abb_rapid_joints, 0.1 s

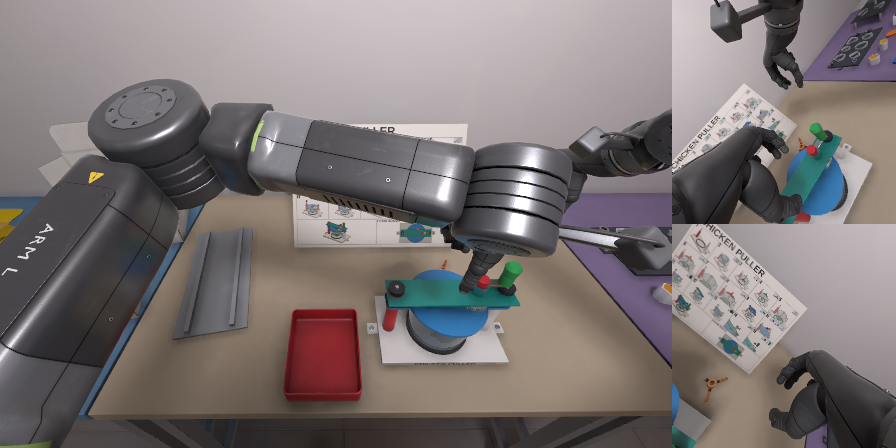R joints 84 64 -62 102 -107 76 -154, 519 -324 243, 5 1 -100, 98 17 5, 34, tips 15 22 124, 24 71 125, 7 72 126, -10 40 66, -21 39 59. L joints 107 -2 -87 103 66 -85 88, 371 -165 233, 6 -3 -100, -94 35 -6, 59, tips 15 -10 124, 24 -84 125, 6 -84 125, -10 -40 66, -22 -39 59. Torso joints 331. Base. Camera 85 4 551, 75 6 -66, 8 -100 0
T_ROB_R: MoveAbsJ [83.5,64.4,-61.7,102.4,-106.5,75.8,-153.5], vmax, fine, tool0;
T_ROB_R: g_MoveTo 34.0;
T_ROB_R: Set_thumb [14.9,22.4,124.1];
T_ROB_R: Set_index [23.8,71.0,125.4];
T_ROB_R: Set_middle [6.8,71.7,125.6];
T_ROB_R: Set_ring [-9.8,39.9,66.1];
T_ROB_R: Set_little [-21.0,39.3,59.2];
T_ROB_L: MoveAbsJ [107.5,-2.4,-87.3,102.8,65.9,-85.3,87.7], vmax, fine, tool0;
T_ROB_L: g_MoveTo 59.1;
T_ROB_L: Set_thumb [14.6,-9.8,123.8];
T_ROB_L: Set_index [24.0,-84.1,124.9];
T_ROB_L: Set_middle [6.3,-83.7,125.2];
T_ROB_L: Set_ring [-10.1,-40.0,65.9];
T_ROB_L: Set_little [-21.7,-38.5,59.2];
Set_torso [331.4];
Set_base [0.0,0.0,0.0];

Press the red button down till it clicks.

T_ROB_R: MoveAbsJ [83.5,64.5,-61.7,102.3,-106.5,75.8,-153.7], vmax, fine, tool0;
T_ROB_R: g_MoveTo 34.1;
T_ROB_R: Set_thumb [14.7,22.4,124.1];
T_ROB_R: Set_index [23.8,70.3,125.4];
T_ROB_R: Set_middle [6.9,72.1,125.6];
T_ROB_R: Set_ring [-9.9,39.8,66.1];
T_ROB_R: Set_little [-20.7,39.3,59.2];
T_ROB_L: MoveAbsJ [107.4,5.8,-86.1,115.4,66.9,-88.0,91.1], vmax, fine, tool0;
T_ROB_L: g_MoveTo 60.1;
T_ROB_L: Set_thumb [14.7,-9.1,123.8];
T_ROB_L: Set_index [24.0,-84.6,124.9];
T_ROB_L: Set_middle [6.3,-84.2,125.2];
T_ROB_L: Set_ring [-10.1,-40.1,65.4];
T_ROB_L: Set_little [-21.4,-38.6,59.3];
